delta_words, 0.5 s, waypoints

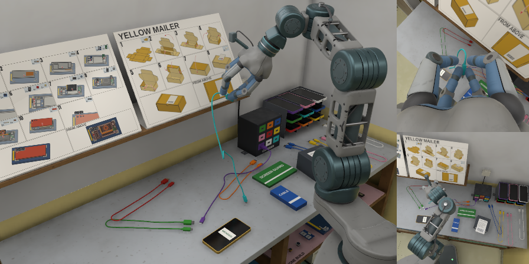R 91 444 1088, -58 81 11, 70 42 59, 26, tips 0 -26 158, 26 0 157, 0 19 163, -12 0 161. Base. Camera 854, -1 47 88, 100 1 0

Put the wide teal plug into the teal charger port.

R right 126 down 134 away 74 tipaway 1 ccw 27 tipright 8 close 15t500499500i500500500m500486494r510500495 B500500500
